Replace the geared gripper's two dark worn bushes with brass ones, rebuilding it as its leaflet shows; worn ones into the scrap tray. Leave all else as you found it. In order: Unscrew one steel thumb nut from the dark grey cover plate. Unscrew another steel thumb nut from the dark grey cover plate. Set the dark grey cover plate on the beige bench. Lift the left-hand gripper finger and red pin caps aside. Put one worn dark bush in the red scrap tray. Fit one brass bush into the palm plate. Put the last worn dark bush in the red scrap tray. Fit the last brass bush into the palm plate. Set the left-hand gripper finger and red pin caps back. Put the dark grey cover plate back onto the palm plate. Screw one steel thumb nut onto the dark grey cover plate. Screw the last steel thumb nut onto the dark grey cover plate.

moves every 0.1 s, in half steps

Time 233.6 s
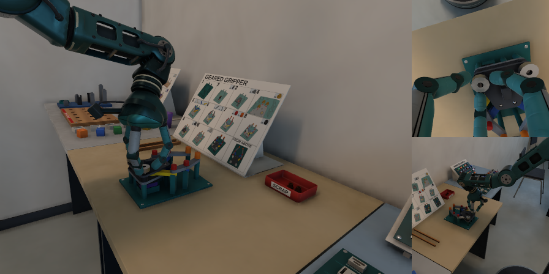C518 R470560372499600500504500600032t500476652i521512652m479512652e425482347

R500500500501394498500
R498500499501394498500
R498502499500392500500
R498500499500392500500
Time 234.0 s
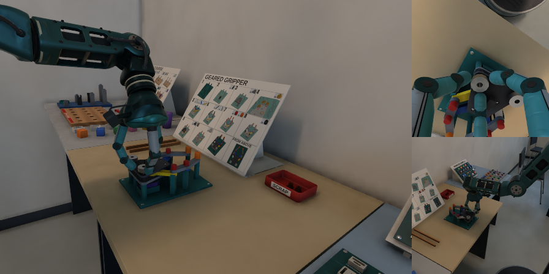C518 R470560372499600499432500574032t500476652i521512652m479512652e413491339

R498500499503394499500
R498500499503394499500
R498502499502394501500
R500502500502396501500
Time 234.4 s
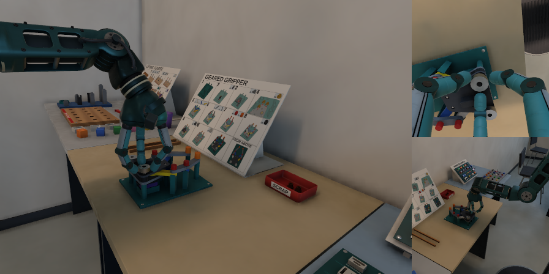C518 R470560372499600499400499505032t500476652i521512652m479512652e405496329

R501502498503406499500
R503502499503434499500
R501506498503462499500
hold
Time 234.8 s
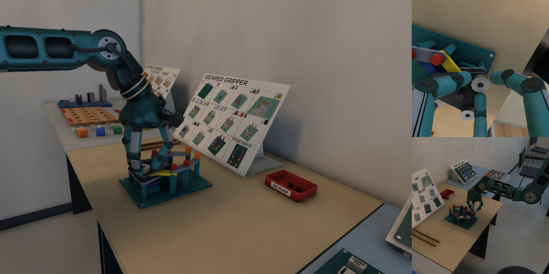C518 R470560372499600499410499456032t500476652i521512652m479512652e402497324

R498502499500496500500
hold
hold
Rt500504500i497498500m503498500
R500500500500502500500t500505500i496498500m504498500
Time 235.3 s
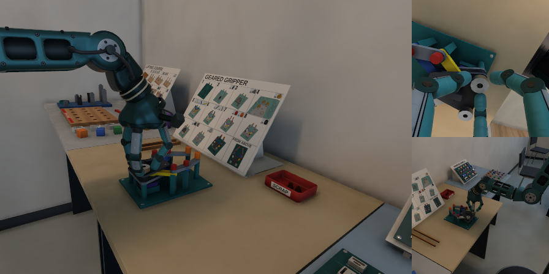C518 R470560372499600499411499454031t500476652i521512652m479512652e402497324

R500500500500504500500t500505500i496498500m504497500
R500502500500504500500t500499500i496498500m504497500
R500502500500504500500t500502499i499499499m502499499
R500500500500512500500t500508497i492496496m508495496
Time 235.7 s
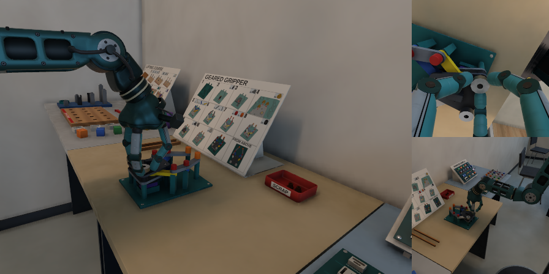C518 R470560372499600500410499456025t500479653i517510653m482510653e402497324

R500500500499544502500t500514494i486492492m515491492
R500500500499578502500t500517492i482489489m519489489
R500500500498598499500i483490490
R500500500498606499500t500515493
